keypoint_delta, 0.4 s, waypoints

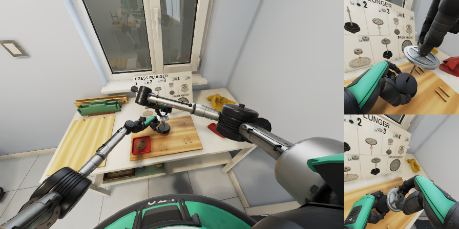R -49 475 438, 0 100 1, 68 0 73, 17, tips 16 30 124, 24 62 125, 6 62 126, -10 43 56, -22 42 51. L -61 608 441, 76 65 -8, -11 0 -99, 41, tips 16 -8 124, 16 -83 125, 6 -45 63, -10 -43 56, -22 -41 51. Base. Head -9 47. Camera 1434, 0 74 67, 100 0 0

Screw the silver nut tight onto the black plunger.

R500500501505500500497500495t500499500i500501500m500500500r500500500l500500500 L501505498501502516498502485t498467494i502531494m500501500r500501500l500500500 B500500500 E504498
